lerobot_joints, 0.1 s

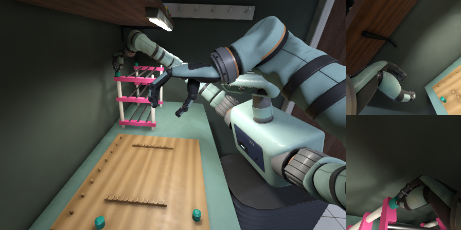R joints 141 72 -86 54 98 -102 77, 704 -445 354, 19 -15 -97, 75 -62 24, 2, tips 13 31 104, 18 46 105, 3 47 105. L joints 149 84 -71 111 114 -96 84, 538 171 387, 42 -7 -91, -89 16 -42, 40, tips 13 -11 105, 17 -64 105, 4 -65 106. Torso joints 74. Base. Camera 591 475 512, -19 -88 -42, -98 19 4
{"right_j1.pos": 140.8, "right_j2.pos": 72.1, "right_j3.pos": -86.2, "right_j4.pos": 53.9, "right_j5.pos": 98.1, "right_j6.pos": -102.5, "right_j7.pos": 77.2, "right_grip.pos": 3, "right_thumb_x.pos": 12.7, "right_thumb_y.pos": 31.4, "right_thumb_z.pos": 104.1, "right_index_x.pos": 17.9, "right_index_y.pos": 45.7, "right_index_z.pos": 105.2, "right_middle_x.pos": 3.1, "right_middle_y.pos": 47.3, "right_middle_z.pos": 104.7, "left_j1.pos": 148.6, "left_j2.pos": 83.6, "left_j3.pos": -70.8, "left_j4.pos": 111.0, "left_j5.pos": 113.9, "left_j6.pos": -96.3, "left_j7.pos": 83.8, "left_grip.pos": 50, "left_thumb_x.pos": 12.9, "left_thumb_y.pos": -11.5, "left_thumb_z.pos": 104.5, "left_index_x.pos": 17.5, "left_index_y.pos": -64.4, "left_index_z.pos": 105.2, "left_middle_x.pos": 3.8, "left_middle_y.pos": -64.6, "left_middle_z.pos": 105.5, "t1.pos": 73.7, "forward.pos": 0.0, "left.pos": 0.0, "turn_left.pos": 0.0}

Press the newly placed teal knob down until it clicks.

{"right_j1.pos": 140.0, "right_j2.pos": 72.3, "right_j3.pos": -87.6, "right_j4.pos": 54.0, "right_j5.pos": 98.2, "right_j6.pos": -100.4, "right_j7.pos": 76.9, "right_grip.pos": 0, "right_thumb_x.pos": 13.7, "right_thumb_y.pos": 39.5, "right_thumb_z.pos": 101.6, "right_index_x.pos": 16.9, "right_index_y.pos": 41.1, "right_index_z.pos": 103.6, "right_middle_x.pos": 3.6, "right_middle_y.pos": 44.8, "right_middle_z.pos": 104.2, "left_j1.pos": 148.6, "left_j2.pos": 83.2, "left_j3.pos": -70.9, "left_j4.pos": 110.5, "left_j5.pos": 113.7, "left_j6.pos": -96.3, "left_j7.pos": 83.7, "left_grip.pos": 50, "left_thumb_x.pos": 12.7, "left_thumb_y.pos": -11.0, "left_thumb_z.pos": 104.4, "left_index_x.pos": 17.7, "left_index_y.pos": -65.3, "left_index_z.pos": 105.9, "left_middle_x.pos": 3.9, "left_middle_y.pos": -64.7, "left_middle_z.pos": 105.2, "t1.pos": 72.6, "forward.pos": -0.1, "left.pos": 0.2, "turn_left.pos": 0.0}
